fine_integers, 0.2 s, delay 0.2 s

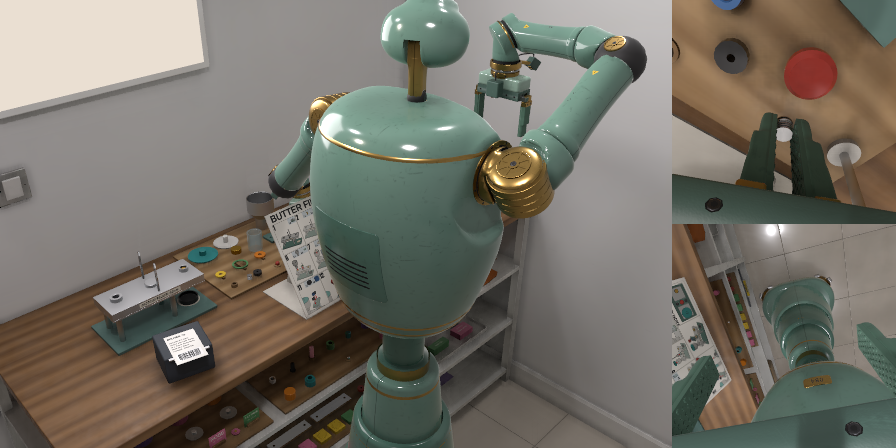R 347 26 539, 0 0 -100, 0 -100 0, 110. L 241 625 62, 7 -14 -99, 89 45 0, 13. Base. Camera -935 -832 1113, 58 66 -48, 74 -67 -3
34745,2612,53861,-31414,4,49,11000,24117,62461,6211,15729,25637,-1201,1268,0,0,0

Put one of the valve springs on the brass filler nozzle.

34720,2598,53871,-31412,4,24,11000,13541,62713,11277,17671,25067,-868,832,-1,-4,0
